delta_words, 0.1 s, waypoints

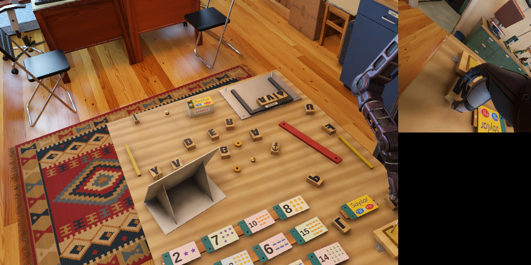R 582 981 647, 0 100 0, 18 0 -98, 50, tips 13 8 105, 20 71 106, 5 69 105, -8 34 55, -18 33 49. Base. Camera 1005, -5 70 72, 100 7 0

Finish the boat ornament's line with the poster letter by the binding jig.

R left 1 down 1 away 1 close 3t500499500i500498500m500498500r500500501l501500499 B500500500
